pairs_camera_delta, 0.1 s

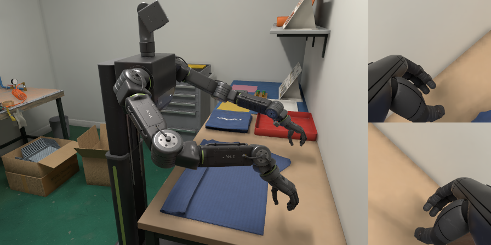R 335 273 917, 2 93 37, 95 10 -30, 26, tips 12 20 105, 18 59 105, 4 59 105, -11 59 102, -23 61 92. L 551 104 1327, 14 94 32, -94 2 34, 27, tips 12 -20 104, 17 -59 105, 3 -59 105, -10 -60 102, -23 -61 92. Base. Camera 1496, -2 -93 -37

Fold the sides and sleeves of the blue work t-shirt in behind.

R: position x=-21 y=+21 z=+1 rotation rx=+0.2 ry=-0.3 rz=+0.7 grip=+1 thumb thumb_x=+0 thumb_y=-1 thumb_z=+0 index index_x=+0 index_y=+0 index_z=+0 middle middle_x=+0 middle_y=+1 middle_z=+0 ring ring_x=+0 ring_y=+1 ring_z=+0 little little_x=+0 little_y=+1 little_z=+0 | L: position x=-8 y=+18 z=+6 rotation rx=+1.1 ry=-1.0 rz=+2.4 grip=+3 thumb thumb_x=+0 thumb_y=+1 thumb_z=+0 index index_x=+0 index_y=+0 index_z=+0 middle middle_x=+0 middle_y=+0 middle_z=+0 ring ring_x=+0 ring_y=-1 ring_z=+0 little little_x=+0 little_y=-2 little_z=+0 | base forward=+0 left=+0 turn_left=+0.0
